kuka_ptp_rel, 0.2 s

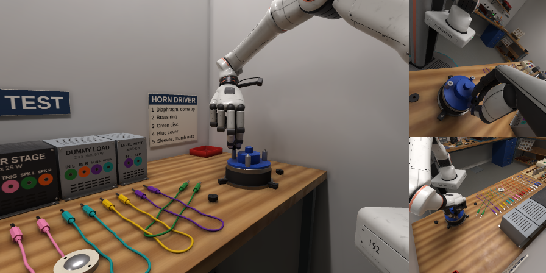R joints 63 45 64 -28 130 163, 355 -471 917, 0 1 -100, 6 100 1, 18, tips 21 47 176, 34 86 178, 9 86 178, -14 57 92, -30 56 83. Torso joints 465. Base. Camera 422 260 1038, 4 -99 -14, -100 -4 0

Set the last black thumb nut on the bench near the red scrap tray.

PTP_REL {A1 -3.67, A2 1.75, A3 -3.08, A4 -14.56, A5 8.13, A6 -20.00}
GRIP(2.1)
SET_thumb({thumb_x 0.1, thumb_y 1.0, thumb_z -0.5})
SET_ring({ring_x 0.0, ring_y -0.1, ring_z -2.2})
SET_little({little_x 0.4, little_y 1.0, little_z -2.2})
